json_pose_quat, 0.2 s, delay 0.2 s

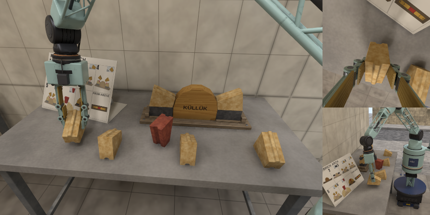R 830 -382 90, 5 18 -98, -98 -19 -9, 54. Camera 432 149 514, 8 -84 -53, -100 -9 0
{"arm": {"position": [0.830, -0.382, 0.090], "rotation": [0.088, -0.772, 0.629, 0.036], "gripper": 0.054}}

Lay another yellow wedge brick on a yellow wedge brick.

{"arm": {"position": [0.749, -0.425, 0.158], "rotation": [0.079, -0.862, 0.501, -0.005], "gripper": 0.041}}
